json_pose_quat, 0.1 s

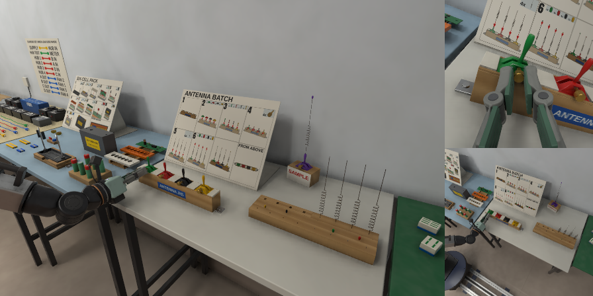R 392 588 60, 0 100 0, 91 0 40, 10. Base. Camera 1034 119 476, -51 76 -41, 83 55 -2
{"arm": {"position": [0.392, 0.588, 0.060], "rotation": [0.385, -0.388, -0.592, -0.592], "gripper": 0.010}, "base": [0.000, 0.000, 0.000]}

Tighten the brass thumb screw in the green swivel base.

{"arm": {"rotation": [0.573, -0.575, -0.412, -0.413], "gripper": 0.007}}
